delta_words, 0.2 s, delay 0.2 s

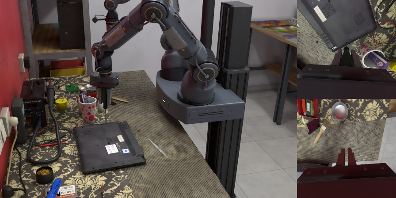R -186 515 1837, 0 100 0, -24 0 97, 8. L -178 618 1361, 0 100 0, -95 0 30, 26. Base. Camera 747, 0 41 91, 100 -1 0

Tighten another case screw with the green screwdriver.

R right 0 open 1 L right 1 down 3 near 1 cw 51 close 26 B500500500
